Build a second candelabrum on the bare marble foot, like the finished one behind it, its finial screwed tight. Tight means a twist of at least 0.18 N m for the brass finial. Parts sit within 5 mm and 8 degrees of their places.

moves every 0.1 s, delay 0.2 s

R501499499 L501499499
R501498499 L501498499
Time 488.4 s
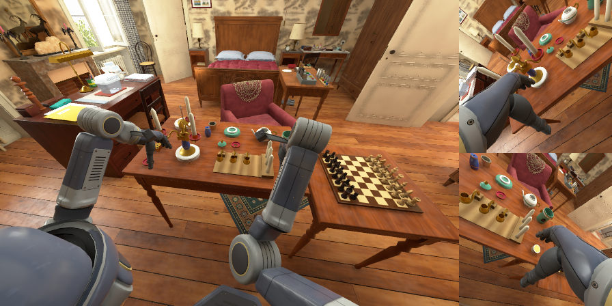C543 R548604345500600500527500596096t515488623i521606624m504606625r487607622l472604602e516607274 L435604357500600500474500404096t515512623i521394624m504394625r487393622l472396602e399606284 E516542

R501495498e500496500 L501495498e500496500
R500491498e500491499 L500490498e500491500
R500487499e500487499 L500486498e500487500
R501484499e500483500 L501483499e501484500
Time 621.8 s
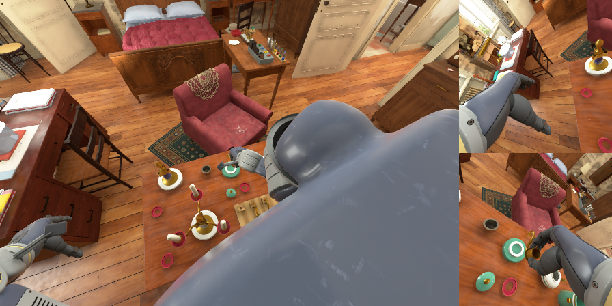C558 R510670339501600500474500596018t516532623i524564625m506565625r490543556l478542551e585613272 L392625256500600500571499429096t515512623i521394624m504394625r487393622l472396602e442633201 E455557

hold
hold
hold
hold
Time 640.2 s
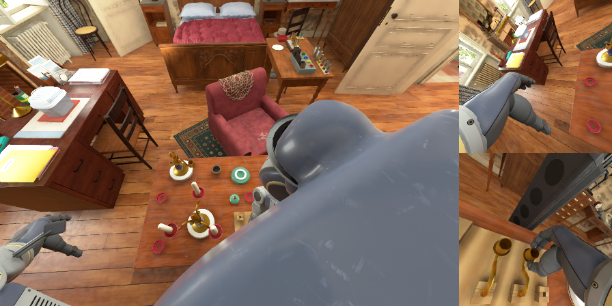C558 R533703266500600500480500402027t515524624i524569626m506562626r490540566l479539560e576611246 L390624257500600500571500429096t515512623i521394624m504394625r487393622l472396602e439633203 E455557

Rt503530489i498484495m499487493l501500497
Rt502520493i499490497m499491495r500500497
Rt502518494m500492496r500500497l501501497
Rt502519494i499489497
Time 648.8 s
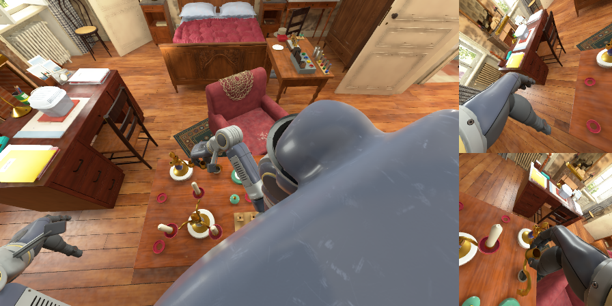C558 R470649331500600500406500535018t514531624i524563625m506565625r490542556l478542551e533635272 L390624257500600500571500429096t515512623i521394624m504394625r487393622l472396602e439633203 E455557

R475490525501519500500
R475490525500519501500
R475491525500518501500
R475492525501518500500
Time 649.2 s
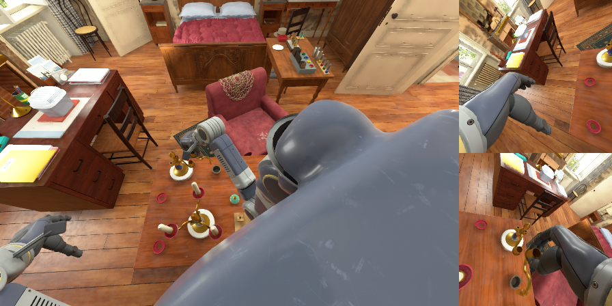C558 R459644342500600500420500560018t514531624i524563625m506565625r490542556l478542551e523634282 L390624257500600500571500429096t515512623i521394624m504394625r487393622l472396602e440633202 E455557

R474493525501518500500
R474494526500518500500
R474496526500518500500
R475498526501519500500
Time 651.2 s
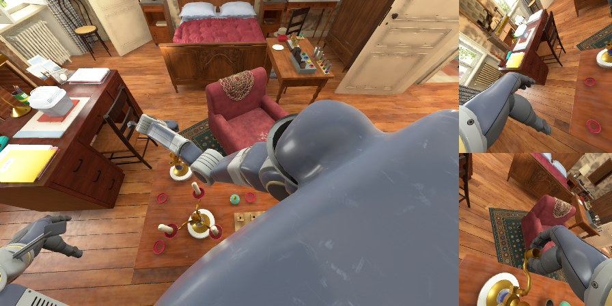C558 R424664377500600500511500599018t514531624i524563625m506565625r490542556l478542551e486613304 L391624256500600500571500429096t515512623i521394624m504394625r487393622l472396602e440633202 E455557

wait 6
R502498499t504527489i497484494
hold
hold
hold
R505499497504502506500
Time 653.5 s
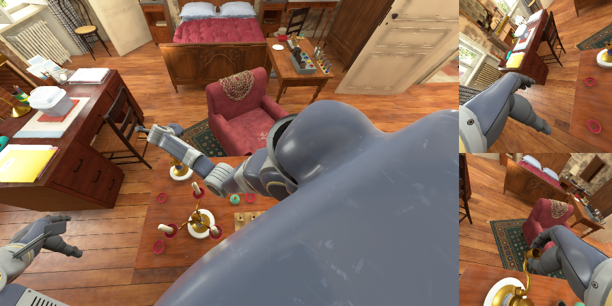C558 R427665375485598511517492598018t515531624i523563625m506565625r490542556l478542551e495622298 L391624257500600500571500429096t515512623i521394624m504394625r487393622l472396602e440633202 E455557

R492507505493500491500
R496503503495500494500
hold
hold
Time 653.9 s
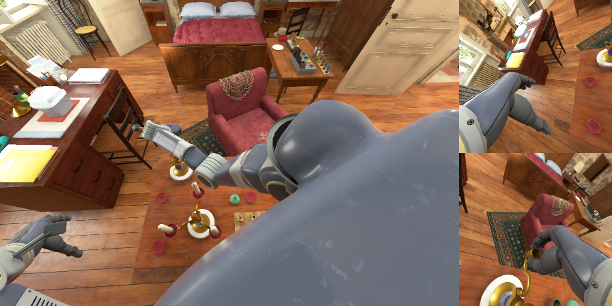C558 R425669377498600502516499599018t515531624i523563625m506565625r490542556l478542551e487614304 L391624257500600500571500429096t515512623i521394624m504394625r487393622l472396602e440633202 E455557

R502498499500500501500
hold
hold
hold
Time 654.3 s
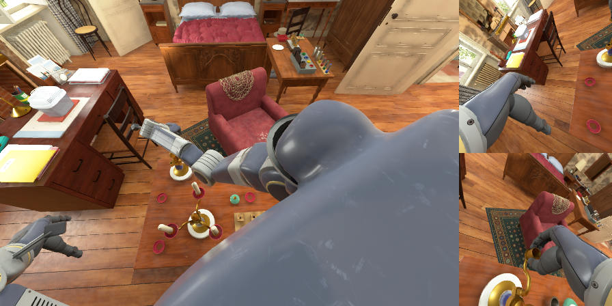C558 R425669377498600501516500599018t515531624i523563625m506565625r490542556l478542551e486614304 L391624256500600500571500429096t515512623i521394624m504394625r487393622l472396602e440633202 E455557

hold
R501503499
R501507499
R502508499
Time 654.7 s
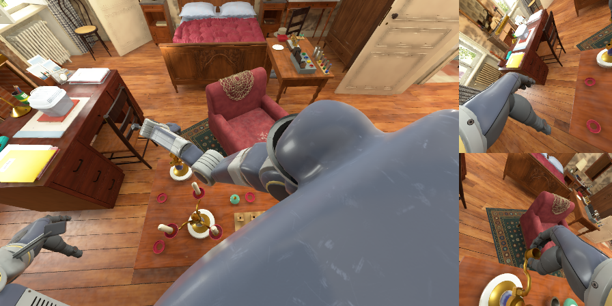C558 R425669377498600501516500599018t515531624i523563625m506565625r490542556l478542551e486614304 L391624257500600500571500429096t515512623i521394624m504394625r487393622l472396602e440633202 E455557

R501505499t502527489i498484494
R501503499
hold
hold
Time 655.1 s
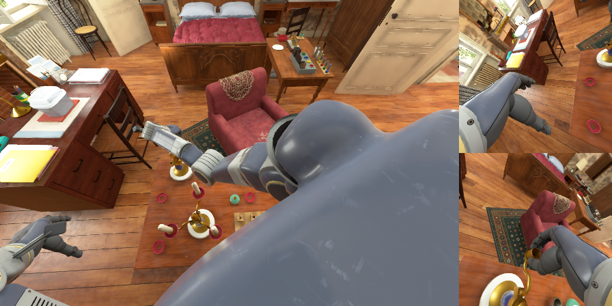C558 R424672377498600501516500599018t514531624i523563625m506565625r490542556l478542551e486613304 L391624256500600500571500429096t515512623i521394624m504394625r487393622l472396602e440633202 E455557

hold
hold
hold
hold
Rt502517495i499491497m500491497
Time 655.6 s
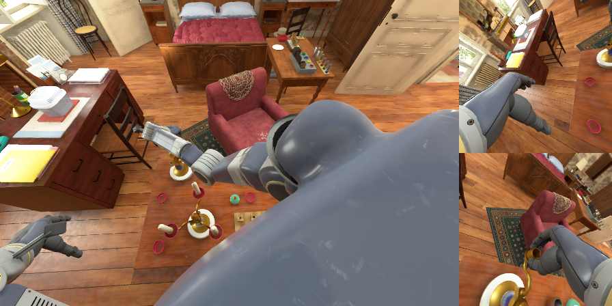C558 R424673377498600501516500599018t514531624i523563625m506565625r490542556l478542551e486613304 L391624256500600500571500429096t515512623i521394624m504394625r487393622l472396602e440633202 E455557

R502498499t500503500i500498500m500498500
Rt500499500i500501500m500501500
Rt500498500i500503500m500503500
Rt500498499i500504499m500504499
Rt500494500i500506500m500506500r500499501l500499501
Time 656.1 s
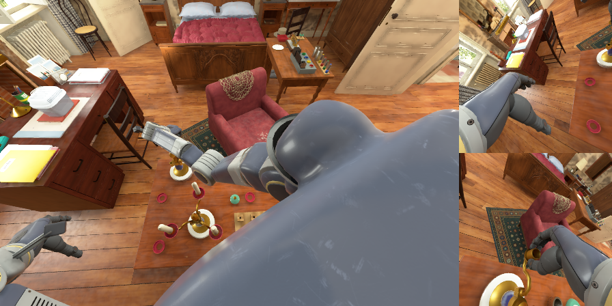C558 R425672377498600501516500599023t514528624i524565625m506567625r490542556l478542551e486614304 L391624257500600500571500429096t515512623i521394624m504394625r487393622l472396602e440633202 E455557

Rt501492500i499508500m500507500r500497503
Rm500504500r500498506l501498505
R501499500t501497500i500503500m500501500l501499504
Rr500500503
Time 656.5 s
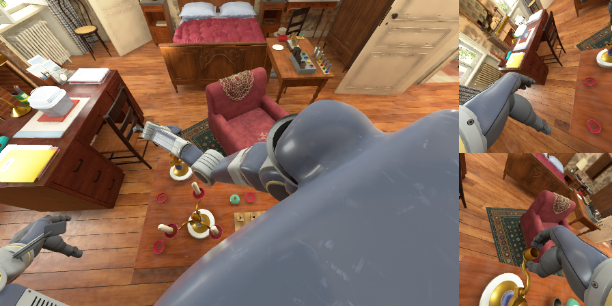C558 R425672377498600501516500599037t514521624i523573625m506574625r490540559l478540553e486614304 L391624257500600500571500429096t515512623i521394624m504394625r487393622l472396602e440633202 E455557

R501494499r500500502l501499503
R501487499r500500502
R501479499500500499500r500500502
R501474499r500500502l500500501
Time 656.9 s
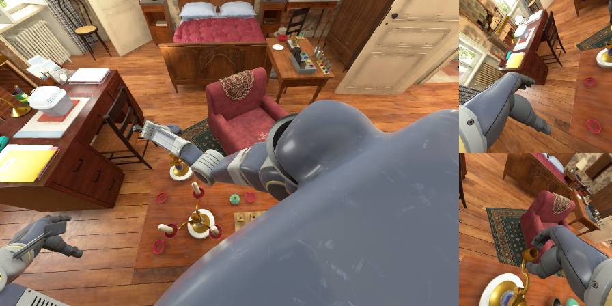C558 R425670377498600501516500599038t515520624i524574625m506573625r490540564l479539558e486614304 L391624257500600500571500429096t515512623i521394624m504394625r487393622l472396602e440633202 E455557

R501471499r500500502l500500501
R501471499
R501475500499500499500l500501501
R501480500
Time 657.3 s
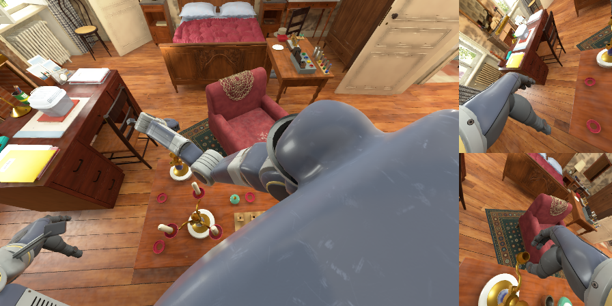C558 R424658377499600501516499599038t515520624i524574625m506573625r490540566l479538559e486613304 L391624257500600500571500429096t515512623i521394624m504394625r487393622l472396602e440633202 E455557

R501488500
hold
R502499499
hold
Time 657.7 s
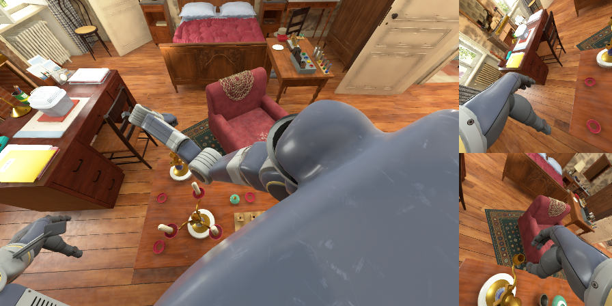C558 R425652377500600500516500599038t515520624i524574625m506573625r490540566l479539559e484612305 L391624257500600500571500429096t515512623i521394624m504394625r487393622l472396602e440633202 E455557

hold
B498499495
B493498484
B487498471
B481497459
B476496449
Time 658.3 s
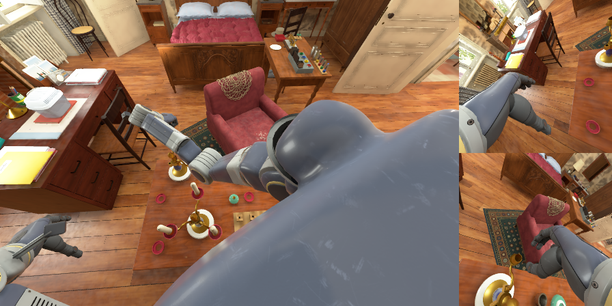C558 R425653377500600500516500599038t515520624i524574625m506573625r490540566l479539559e488612304 L391625256501600500571499429096t515512623i521394624m504394625r487393622l472396602e442633202 E455557

B472495441
B469494434
B467494429
B467495426
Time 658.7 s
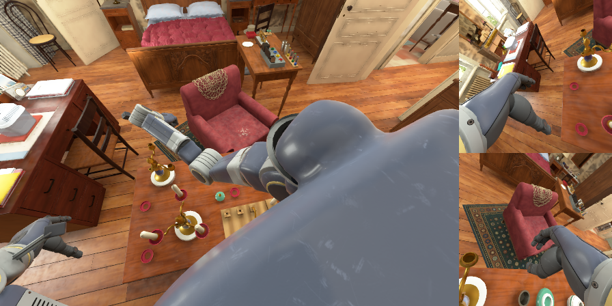C558 R425652377500600500516500599038t515520624i524574625m506573625r490540566l479539559e489612304 L391624256500600500571500429096t515512623i521394624m504394625r487393622l472396602e441633203 E455557

B467495427
B468495429
B469495434
B473495440
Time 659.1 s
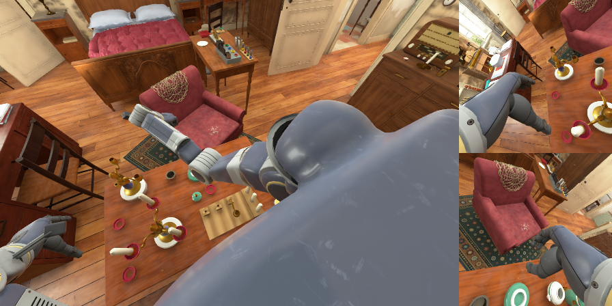C558 R425652377500600500516500599038t515520624i524574625m506573625r490540566l479539559e488612304 L391624256500600500571500429096t515512623i521394624m504394625r487393622l472396602e441633203 E455557

B477495449
B482495460
B488496472
B494498485
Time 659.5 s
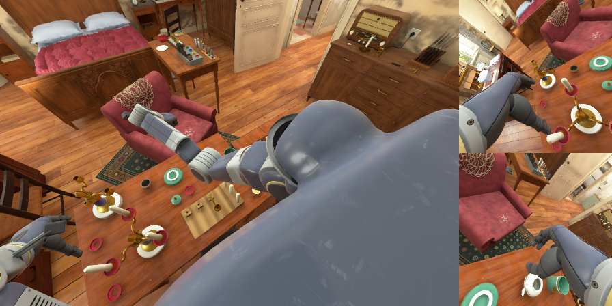C558 R424652379500600500516500599038t515520624i524574625m506573625r490540566l479539559e485612307 L390624258500600500571500430096t515512623i521394624m504394625r487393622l472396602e439633205 E455557

hold
hold
hold
hold
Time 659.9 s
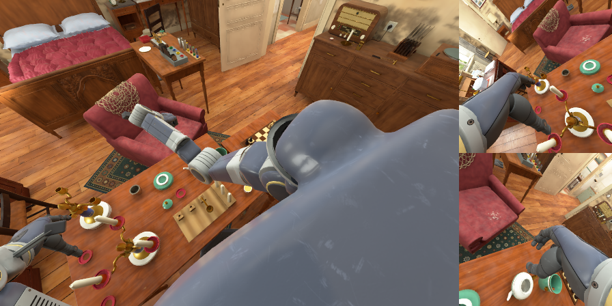C558 R424653377500600500516501599038t515520624i524574625m506573625r490540566l479539559e484612304 L390624257500600499571500429096t515512623i521394624m504394625r487393622l472396602e439633201 E455557

hold
hold
hold
hold
